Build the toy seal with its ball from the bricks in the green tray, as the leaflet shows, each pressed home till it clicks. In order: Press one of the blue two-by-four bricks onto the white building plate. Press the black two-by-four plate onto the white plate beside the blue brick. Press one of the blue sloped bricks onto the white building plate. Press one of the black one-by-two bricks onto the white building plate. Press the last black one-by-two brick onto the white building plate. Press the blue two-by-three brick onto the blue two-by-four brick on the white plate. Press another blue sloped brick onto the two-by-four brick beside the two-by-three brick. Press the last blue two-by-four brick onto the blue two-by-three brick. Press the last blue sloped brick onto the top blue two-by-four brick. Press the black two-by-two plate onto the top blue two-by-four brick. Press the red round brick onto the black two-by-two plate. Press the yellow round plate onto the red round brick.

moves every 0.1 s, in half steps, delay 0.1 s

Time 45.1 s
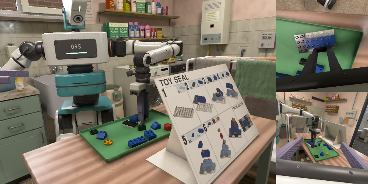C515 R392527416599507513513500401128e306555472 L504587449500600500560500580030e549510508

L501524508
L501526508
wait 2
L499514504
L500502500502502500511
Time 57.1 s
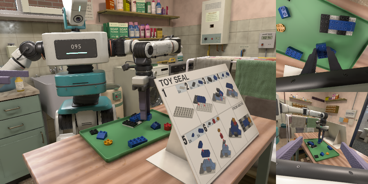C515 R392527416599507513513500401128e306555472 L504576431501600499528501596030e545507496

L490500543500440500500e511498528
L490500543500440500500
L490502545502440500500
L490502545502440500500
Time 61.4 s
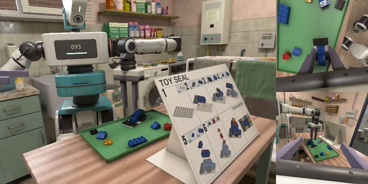C515 R392527416599507513513500401128e306555471 L485572441500600500413500550041e540505487

L432516425498482500500e441504422
L432522427498484502500
L435526430498484502500
L440530435498484500500
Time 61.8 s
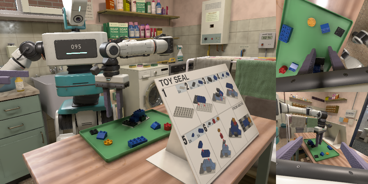C515 R392527416599507513513500401128e306555472 L470576424500600501407500538041e525507471

L458532452498490500500
L475530471498494500500
L490520486
hold
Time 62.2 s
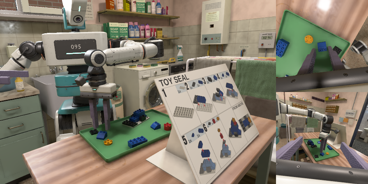C515 R392527416599507513513500401128e306555472 L462581416501600501405500531041e518509465

hold
hold
hold
L502506500500498502500
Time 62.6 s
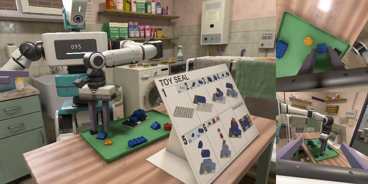C515 R392527416599507513513500401128e306555472 L461582415500600500405500531041e517510465

L502512500
L502518502
L502522500
L500522500
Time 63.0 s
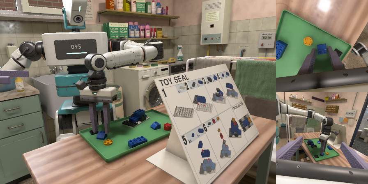C515 R392527416599507513513500401128e306555472 L461585415500600500405500530041e518511465

L500518500
L500510500
hold
hold
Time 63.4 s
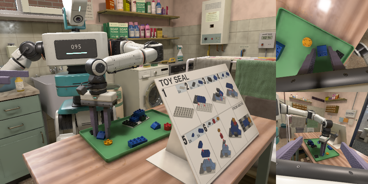C515 R392527416599507513513500401128e306555472 L462588415500600500405500530041e518513465

L500500500500500500460
hold
hold
hold
hold
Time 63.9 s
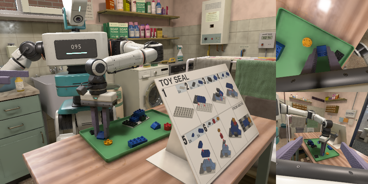C515 R392527416599507513513500401128e306555472 L462588415500600500405500530030e518513465

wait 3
L500486500
L502468502
L515450517500504500500
L531442532500510500500
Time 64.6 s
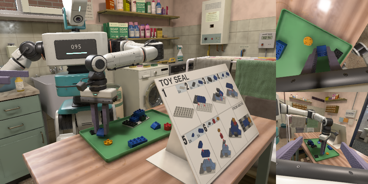C515 R392527415599507513513500401128e306555472 L463582417500600500405500531030e520510467

L546450549500516500500
L558464561502518500500
L565474568502520500500
L567482571502522498500
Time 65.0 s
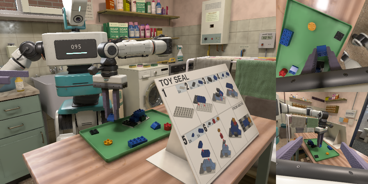C515 R392527416599507513513500401128e306555472 L473573427499600499409500542030e529506474

L567490571502522498500
L565498568502520500500
L557510559502518500500
L545518546502514498500
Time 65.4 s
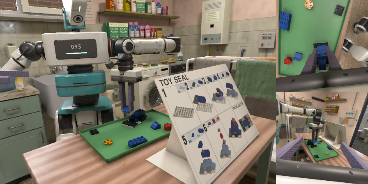C515 R392527416599507513513500401128e306555472 L489572444499600499418500557030e545506496

L524526525502508498500
L507528507
L500526500e502500500
L500520500
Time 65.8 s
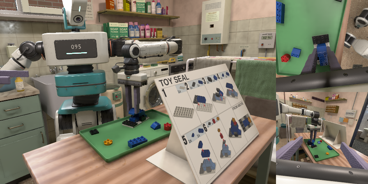C515 R392527416599507513513500401128e306555472 L492578447500600501420499560030e546508499

L500508500
hold
hold
L502502500
L502504502
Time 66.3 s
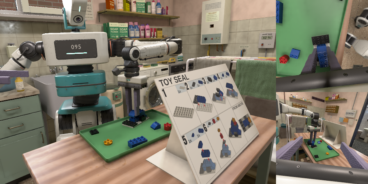C515 R392527416599507513513500401128e306555471 L492579447500600500420500560030e546508499

L502506502
L502506500
L502508500
L500512500
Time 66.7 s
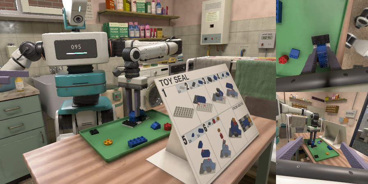C515 R392527416599507513513500401128e306555471 L493581448500600500420499560030e547508500

L500514502
L499518504
L501524506502500500500
L501524508504500501500
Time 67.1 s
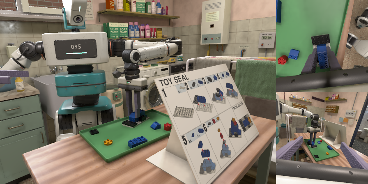C515 R392527416599507513513499401128e306555472 L493582448500600500420500560030e547509500

L501526508
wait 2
L499512504502500500500
L500502502500500500511
L500500500
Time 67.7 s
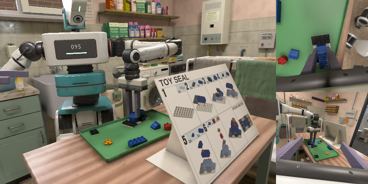C515 R392527416599507513513500401128e306555472 L492582448500600500420500560030e547509500

hold
hold
hold
hold
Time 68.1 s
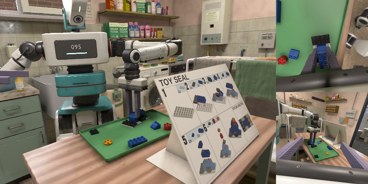C515 R392527416599507513513500401128e306555471 L492582448500600500420500560030e547509500

hold
hold
L500496500
L500478500
L501462496500504500500
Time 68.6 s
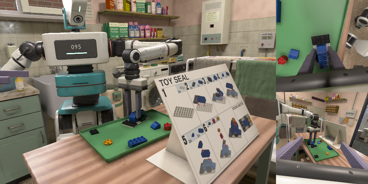C515 R392527416599507513513500401128e306555471 L492581448500600500420500560041e547508500

L501458482500522500500
L502462464500540500532
L504474452500554500500
L505488448500560500500
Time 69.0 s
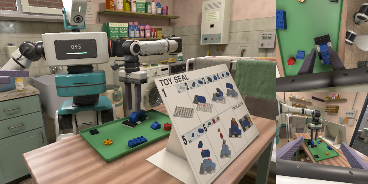C515 R392527416599507513513500401128e306555471 L493572442500600500435500576041e545506496

L503498446500562500500
L503502446500562500500
L503504446498562500500e481498468
L505504446498564500500e479498468
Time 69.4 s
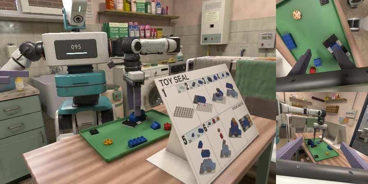C515 R392527416599507513513500401128e306555472 L494572430499600501477499597073e540506488

L505508446498564500500e477500468
L505510446498562500500e477504468
L505510446498562500500e473504467
L505512446498562500500e473506467
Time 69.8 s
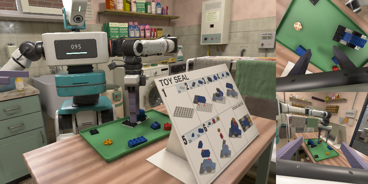C515 R392527416599507513513500401128e306555472 L495573418499600500524500597073e535506481

L503516446498562500500e471506467
L503518446498562500500
L505520448498562500500
L504522452498558500500
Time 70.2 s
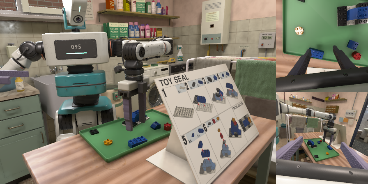C515 R392527416599507513513500401128e306555471 L496577406499600500566500575073e528508473

L503524462498544498500
L502524476498530498500
L502514488
L501504496498504500500
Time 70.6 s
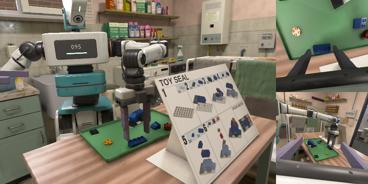C515 R392527416599507513513500401128e306555472 L496582399500600500585500552073e523510469

hold
L500500500500500500500
hold
hold
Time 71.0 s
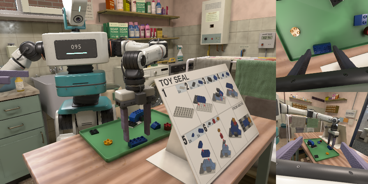C515 R392527416599507513513500401128e306555472 L496582399500600500586500551073e523510469

L502516502
L502532502
L502530500
L500518498
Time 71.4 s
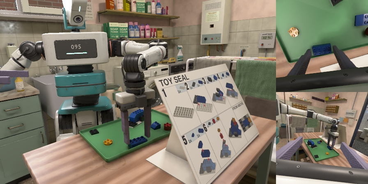C515 R392527416599507513513500401128e306555472 L497586399500600500586500551073e523512469

L500510500
hold
hold
L500500500500500500460
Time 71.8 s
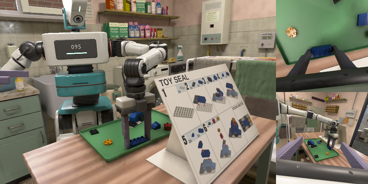C515 R392527416599507513513500401128e306555472 L497588399500600500586500551073e523513469

L500500500500500500460
L500500500500500500460
hold
L500498500500500500460
L500498500500500500490
L500500500500500500490
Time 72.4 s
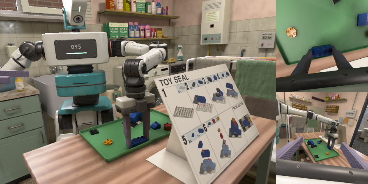C515 R392527416599507513513500401128e306555472 L497588399500600500586500551062e523513469

L500500500500500500490
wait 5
L500482500
L499464504500498500500
L501450529500494500500
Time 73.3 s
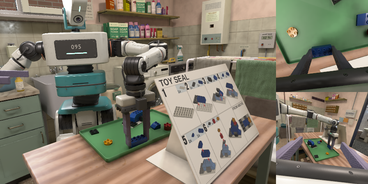C515 R392527416599507513513500401128e306555472 L497584400500600500585500552062e524511470

L502444557500490500500
L504454582502486500500
L505468598502482500500
L506478605502480500500
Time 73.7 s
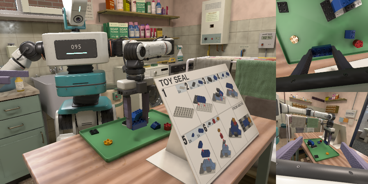C515 R392527416599507513513500401128e306555472 L497574416501600499580500561062e536507481

L506484607502480502500
L505490609504480503500
L505496609504480501500e539492578
L506502607502480500500
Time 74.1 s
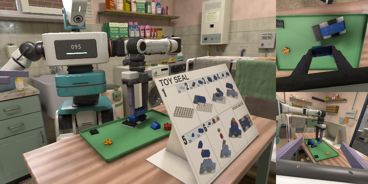C515 R392527416599507513513500401128e306555471 L499572440500600499569500572062e546506499

L505504600502482500500
L504510578502486500500
L503516551502490500500
L500512524
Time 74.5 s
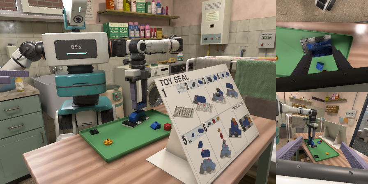C515 R392527416599507513513500401128e306555471 L500574457500600499561501579062e551507513

L499504508
L500502502502500500500
hold
hold
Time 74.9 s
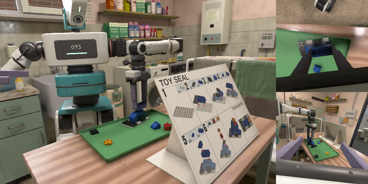C515 R392527416599507513513500401128e306555471 L500575458500600500561500580062e551507513

L500502498
L501504496
L500504498
L500506500
L500508500
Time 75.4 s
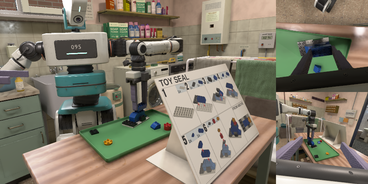C515 R392527416599507513513500401128e306555471 L500575457500600500561500579062e551507513

L500510500
L500512500
L501516504502500500500
L501522506
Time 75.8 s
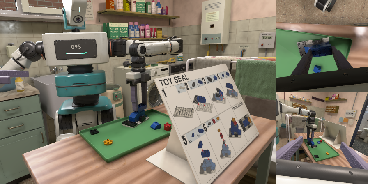C515 R392527416599507513513499401128e306555471 L500576457500600499561501579062e551507513

L501526506
L501528508504500501500
hold
hold
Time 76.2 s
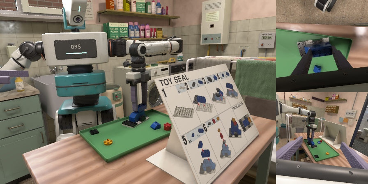C515 R392527416599507513513499401128e306555472 L500576457500600499561500579062e551508513

L499514504
L500502500502500500500
L500496500
L500492500
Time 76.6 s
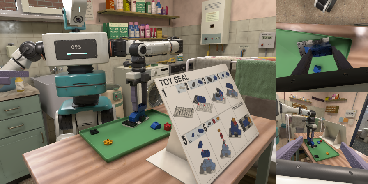C515 R392527416599507513513500401128e306555471 L500576457500600500561500579062e551508513

L500494498
L501498496498500498500
hold
L500502500
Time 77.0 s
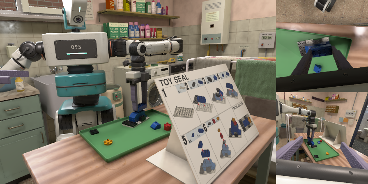C515 R392527416599507513513500401128e306555471 L500575457501600500561500579062e551507512

L500508500
L500512502
L500510502
L499512504502500500500
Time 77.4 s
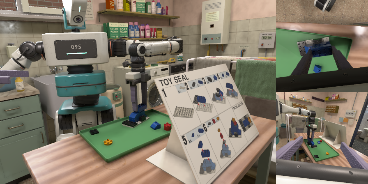C515 R392527416599507513513500401128e306555471 L500576457501600499561500579062e551508512

L499516504
L501518504
L501518504
hold
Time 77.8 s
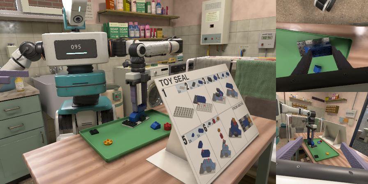C515 R392527416599507513513500401128e306555471 L500577457501600499561500579062e551508513

hold
L501520506504500501500
L501524506
hold
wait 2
